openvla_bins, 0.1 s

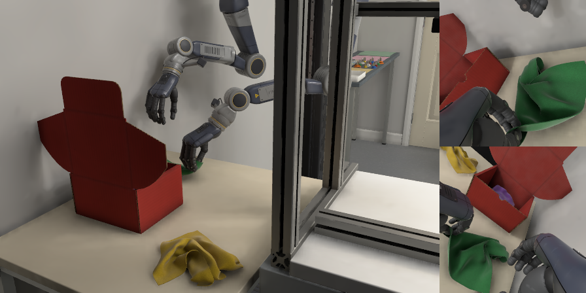R -168 -92 1421, 3 94 34, -50 31 -81, 40, tips 15 20 124, 21 75 125, 4 74 125, -13 75 122, -28 77 110. L -78 56 1335, -8 94 32, 94 -4 35, 0, tips 15 -43 122, 20 -57 125, 4 -57 125, -13 -54 122, -28 -56 109. Base. Camera 549, -3 -94 -34

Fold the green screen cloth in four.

128 128 128 128 128 128 106 128 128 128 128 128 128 128 128 128 128 128 128 128 128 128 133 127 125 129 125 127 0 128 128 128 128 128 128 128 128 128 128 128 128 128 128 128 128 128 128
